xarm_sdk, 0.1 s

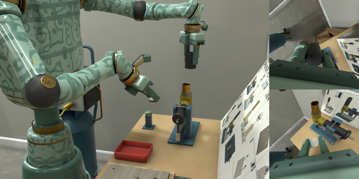R 432 36 951, 45 54 -71, 77 -63 1, 30. L 532 306 1027, -1 0 -100, 71 -70 -1, 46. Base. Camera 701 -1023 1337, -29 91 -31, 96 29 -3
right.set_servo_cartesian([431.5, 36.1, 951.4, 179.3, -44.8, 51.1])
right.set_gripper_position(235)
left.set_servo_cartesian([532.0, 306.3, 1027.5, -179.5, 0.4, 45.5])
left.set_gripper_position(356)
base.move(0.0, 0.0, 0.0)

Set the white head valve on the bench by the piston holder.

right.set_servo_cartesian([410.8, 20.2, 909.9, 179.3, -44.8, 51.0])
right.set_gripper_position(10)
left.set_servo_cartesian([532.1, 306.5, 1027.5, -179.5, 0.4, 45.5])
left.set_gripper_position(280)
base.move(-0.2, -0.1, 0.0)
